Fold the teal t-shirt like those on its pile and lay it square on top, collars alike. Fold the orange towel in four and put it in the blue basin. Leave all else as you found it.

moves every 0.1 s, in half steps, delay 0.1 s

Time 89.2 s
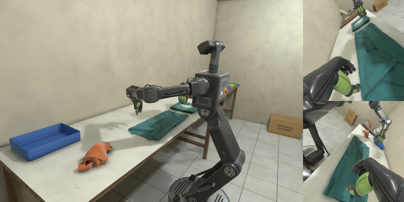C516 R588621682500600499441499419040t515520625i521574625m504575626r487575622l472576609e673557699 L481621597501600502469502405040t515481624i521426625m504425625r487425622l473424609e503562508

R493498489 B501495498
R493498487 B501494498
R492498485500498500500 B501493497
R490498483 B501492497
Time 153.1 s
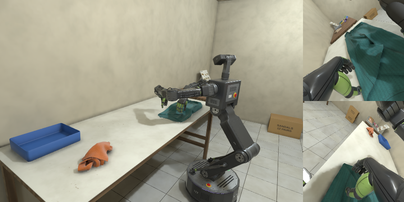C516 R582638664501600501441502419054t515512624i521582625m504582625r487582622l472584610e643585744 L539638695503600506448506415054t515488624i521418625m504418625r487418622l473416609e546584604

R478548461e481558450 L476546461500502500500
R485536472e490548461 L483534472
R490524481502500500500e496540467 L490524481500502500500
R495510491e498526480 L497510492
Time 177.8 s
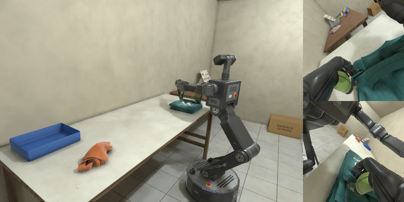C516 R644638760481595475444468424025t515526624i521566625m503566625r488566622l473568610e734599768 L599638791498600497452496412024t515474624i521435625m504435625r487435621l472433609e587585697

R498498498505500494500 L500498496502500498500l500496500
R500498498505500494500t500496500i500504500m500504500r500505500l500505500 Lt500504500i500495500m500495500r500495500l500495500
R500498496506500497500 L502498496504500498500
R500498496506500497500t500495500i500505500m500504500r500505500l500505500 Lt500505500i500496500m500495500r500495500l500495500
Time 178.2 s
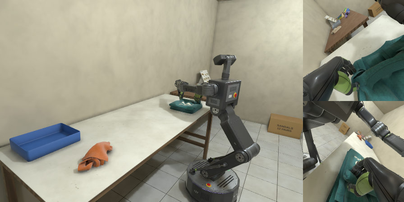C516 R644638760484596478443473423031t515524624i521569625m504570625r488570622l473572610e733599768 L599638791499600497452497412030t515475624i521430625m504430625r487430621l472428609e586585697

R500496496507500495500 L499498494502500498500m500497500
R500496498507500495500 L498498496502500498500
hold
hold
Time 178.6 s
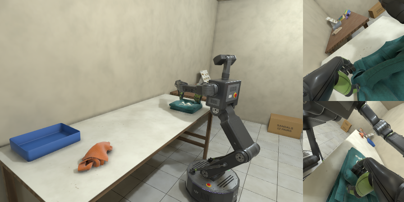C516 R644638760487598483442479421039t515520624i521574625m504574625r488575622l473577610e733598769 L599638791500600500452500412039t514480624i521426625m504426625r487426621l472423609e584586696

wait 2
R498498496
hold
L500496496
R500492498502500498500 L500490496502500500500e498490500
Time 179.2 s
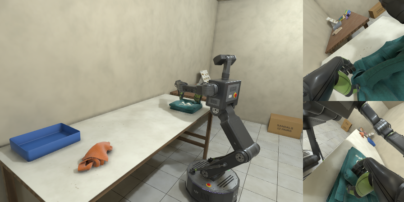C516 R644638760488598483442479421040t515519624i521574625m504574625r488575622l473577610e732598769 L599638791500600500452500412039t514480624i521426625m504426625r487425621l472423609e584586696

R500484496504500498500 L500484496504500498500
R498476496506500497500 L498476496
R498472496507500495500 L499472494504500496500
R498468496509500493500 L501466494506500497500
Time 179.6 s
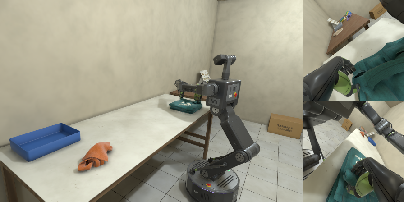C516 R644635760489598486441482421040t515519624i521574625m504574625r488575622l473577610e732596769 L599635791501600502452502412039t514480624i521426625m504426625r487425621l472423609e582584695

R497466494511500493500 L499468494508500497500
R495470491511500491500 L497470492511500495500
R489472489513500489500 L494472485511500493500
R480476482513500489500 L488476477511500493500
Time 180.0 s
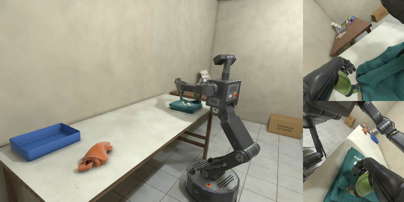C516 R644629760496600495440493420040t515519624i521574625m504574625r488575622l473577610e728593771 L599628790504600509453510413039t514480624i521426625m504426625r487425621l472423609e575583690

R474478477513500491500 L485478470511500495500
R473482475511500491500 L486482466509500495500
R475486475509500493500 L485486468509500495500
R478490479509500495500e469488509 L489492475506500497500e475502473
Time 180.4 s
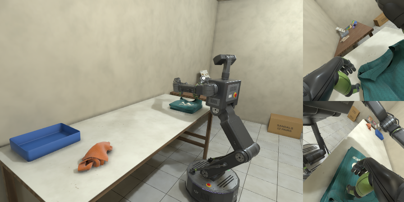C516 R639625756502600503440504420040t515519624i521574625m504574625r488575622l473577610e722591773 L596625786508599515453517413039t514480624i521426625m504426625r487425621l472423609e567584684

R486494484506500497500 L492494481
R493496491 L495496487502500498500
hold
hold
